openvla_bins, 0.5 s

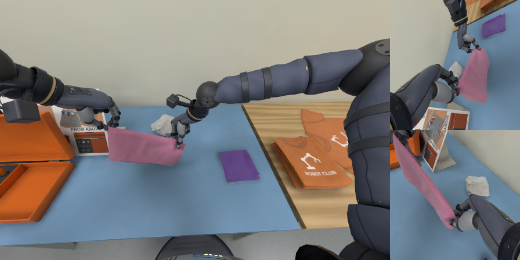R -67 52 485, -16 94 31, -60 -34 72, 0, tips 15 38 125, 24 51 126, 6 51 127, -10 43 56, -22 42 51. L -254 -11 378, -15 63 76, -70 47 -53, 0, tips 15 -43 122, 23 -58 125, 6 -56 124, -10 -43 56, -22 -42 51. Base. Head -3 46. Camera 532, 0 -70 -72

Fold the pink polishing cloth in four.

160 136 111 137 163 128 0 128 128 128 128 128 128 128 128 128 128 128 128 128 128 128 143 156 138 100 96 87 0 128 127 128 128 128 128 128 128 128 128 128 128 128 128 128 128 128 128 128 128
